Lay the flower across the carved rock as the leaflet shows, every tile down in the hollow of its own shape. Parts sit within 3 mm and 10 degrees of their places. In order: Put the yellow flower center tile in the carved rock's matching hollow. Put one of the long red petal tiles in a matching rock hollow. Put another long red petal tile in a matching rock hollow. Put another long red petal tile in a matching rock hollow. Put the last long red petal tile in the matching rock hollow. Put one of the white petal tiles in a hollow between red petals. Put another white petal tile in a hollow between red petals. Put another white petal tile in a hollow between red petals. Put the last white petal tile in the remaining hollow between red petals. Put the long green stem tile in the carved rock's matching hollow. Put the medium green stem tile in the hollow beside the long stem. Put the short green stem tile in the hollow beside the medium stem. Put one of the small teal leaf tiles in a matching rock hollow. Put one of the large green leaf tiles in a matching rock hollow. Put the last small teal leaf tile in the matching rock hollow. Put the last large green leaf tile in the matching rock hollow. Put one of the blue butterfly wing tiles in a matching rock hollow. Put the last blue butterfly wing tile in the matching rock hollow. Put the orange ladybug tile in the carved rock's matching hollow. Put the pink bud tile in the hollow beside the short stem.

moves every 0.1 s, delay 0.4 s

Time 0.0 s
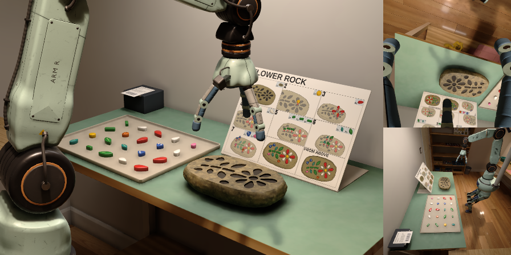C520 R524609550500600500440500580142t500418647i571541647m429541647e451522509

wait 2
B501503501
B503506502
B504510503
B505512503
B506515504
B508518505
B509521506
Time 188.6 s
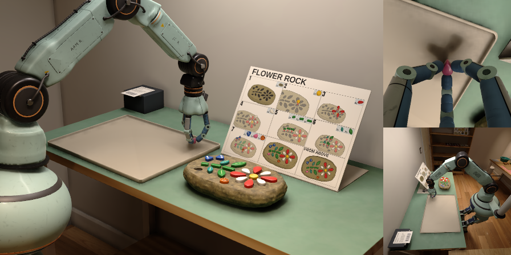C520 R502675702500600501565500424014t500485646i514508646m486507646e449556658

R503490449500465500500
R503492448499465500500
R503494447499465501500
R503497447499465501500
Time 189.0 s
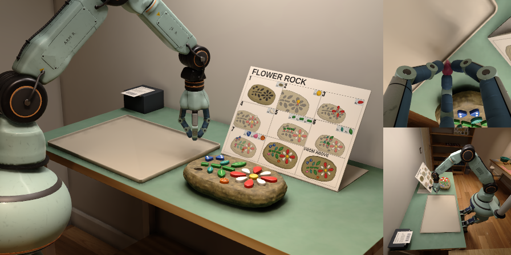C520 R503667684500600500591500458014t500485646i514508647m486507646e447548650

R503498447499465500500
R502500451499467500500
R502502456499470500500
R503505465499475500500
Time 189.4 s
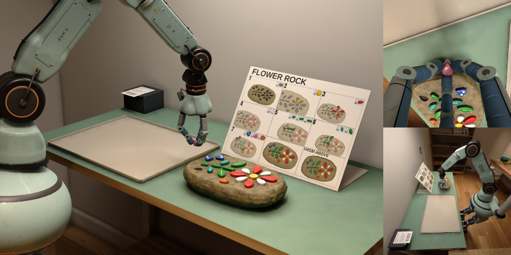C520 R504664662500600501600500508014t500485646i514508647m486507646e445541639

R502507476499482500500
R501506486499489500500
hold
Ri496497498m503499499
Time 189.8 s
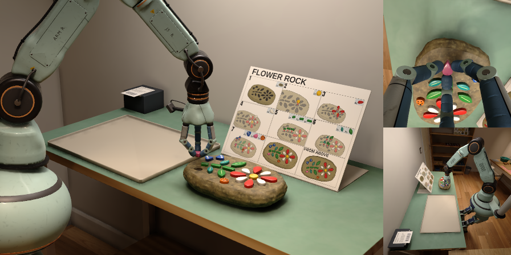C520 R506664638500600501581500558014t500485646i514508647m486507646e446539629

R500500500
hold
R500501500
R500504500500501500500
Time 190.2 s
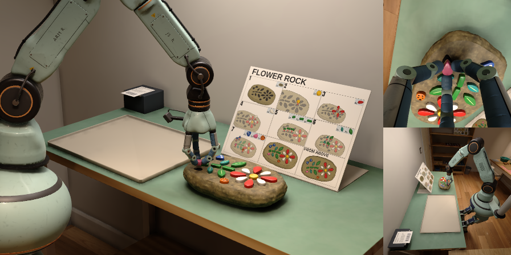C520 R506666633500600500572500569014t500485646i514508647m486507646e447539628

R499506500
R499507500500501500500
R500507500
R500505500
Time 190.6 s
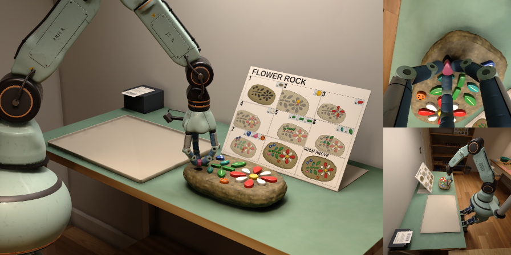C520 R506666633500600500572500569015t500485646i514508647m486508647e448540628

R500503500
hold
hold
hold
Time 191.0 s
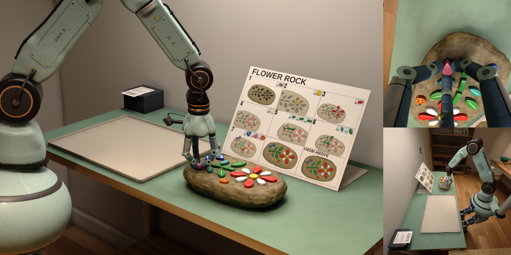C520 R506669633500600500573500568015t500485646i514508647m486508647e449541628

Rt500502499i498498499m501499499
Rt500501500i499500500m501500500
Rt500498500i502501500m498501500
Rt500497500i503502500m497502500
hold
Rt500498500m499501500
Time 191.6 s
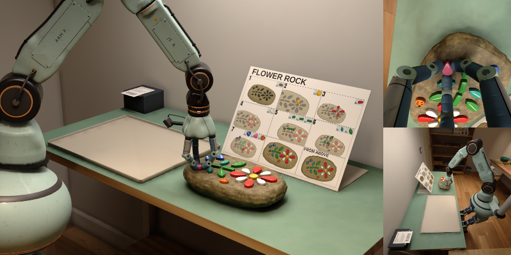C520 R506670633500600500573500568015t500485646i514508647m486508647e449541628

hold
Rt500499500
R500496500
R500491500
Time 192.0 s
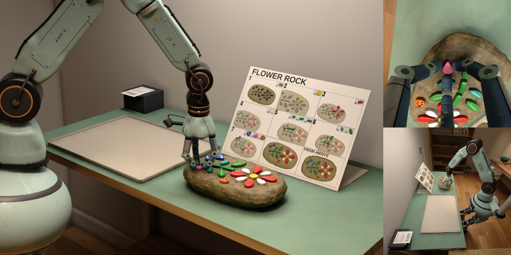C520 R506670633500600500573500568021t500482647i516509647m484509647e449541628

R500483499500498500500
R501474499500495500500
R502465499500491500500
R503459498500487500500
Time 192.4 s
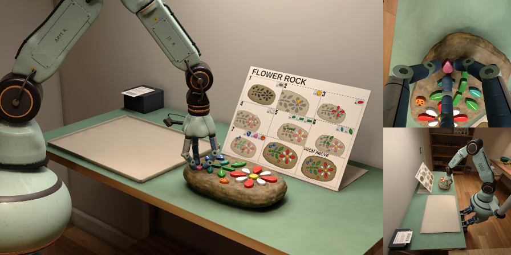C520 R506668633500600500573500568022t500481647i517510647m484510647e448540628

R504455496500485500500
R506456494500485501500
R509458492500486501500
R511464490500487500500
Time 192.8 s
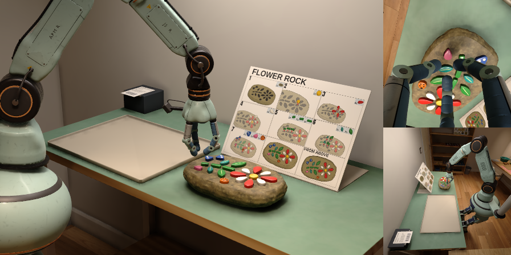C520 R507656633500600500566500575022t500481647i517510647m484510647e443536627

R511472489500489500500
R510484489500492500500
R508493492500495500500
R504499497
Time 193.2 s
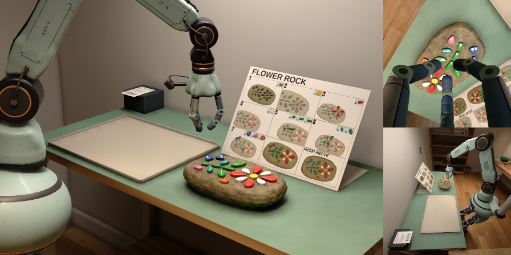C520 R510635629500600500546500589022t500481647i517510647m484510647e434530624

hold
R500500500
hold
Rt500488500i510506500m490506500
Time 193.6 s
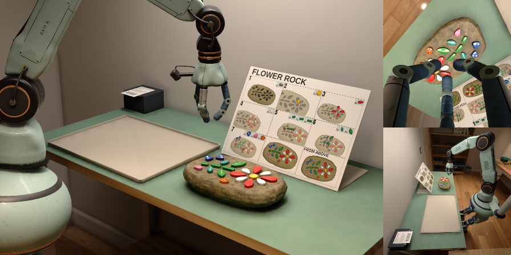C520 R513631626500600500539500592022t500481647i517510647m484510647e435530623

Rt500476500i520512500m480512500
Rt500468500i529517500m471517500
Rt500463500i533519500m467519500
Rt500461499i534520499m465520499
Rt500470499i526515499m474515499
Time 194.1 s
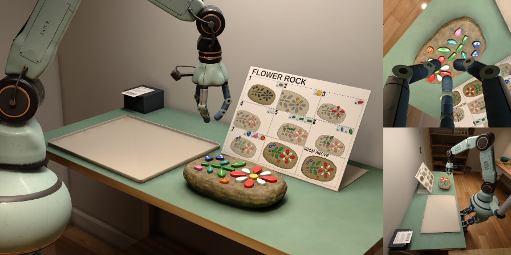C520 R513631626500600500539500592026t500479647i518510647m482510647e435530623

Rt500482499i516509499m483509499
Rt500495500i507504499m493504499
Rt500499500
hold
